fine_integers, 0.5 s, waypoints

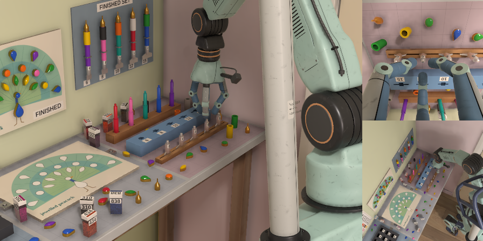R 451 -46 77, -1 0 -100, 24 97 -1, 23, tips 0 -20 147, 17 10 146, -17 10 146. Camera -739 886 733, 74 -53 -41, -57 -82 2
45120,-4572,7657,-3735,-31084,71,2342,0,-2022,14684,1670,1001,14620,-1667,1000,14618

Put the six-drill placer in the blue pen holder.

45070,-4509,4441,-3659,-31160,17,2402,0,-2047,14629,1696,1028,14633,-1692,1028,14631
